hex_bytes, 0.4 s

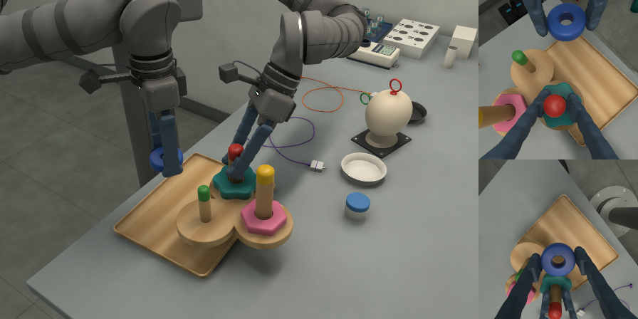R -126 459 566, 1 100 -1, -41 1 91, 56. L -9 502 591, -44 87 -23, -18 17 97, 28. Camera 1440, 0 64 77, 100 0 0

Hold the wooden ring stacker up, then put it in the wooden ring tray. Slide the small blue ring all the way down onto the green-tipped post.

8348CC75E800800800A04A53B108568018007F5FFF
